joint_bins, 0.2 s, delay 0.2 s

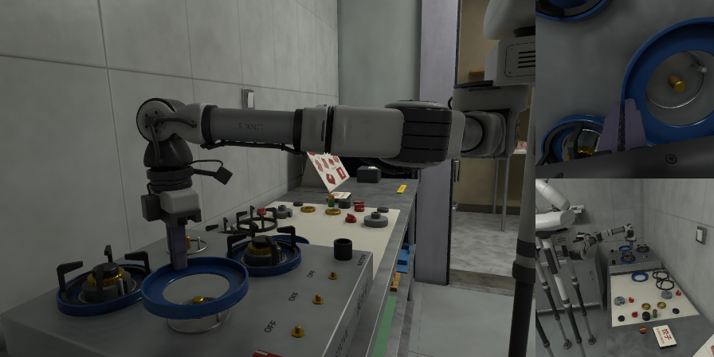R joints -75 93 85 60 89 95 135, 704 467 152, 1 0 -100, -87 50 -1, 4. Torso joints 684. Base. Camera 334 866 372, 44 -88 -18, -90 -44 -5

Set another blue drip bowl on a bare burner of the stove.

129 125 130 127 130 125 128 0 128 128 128 128
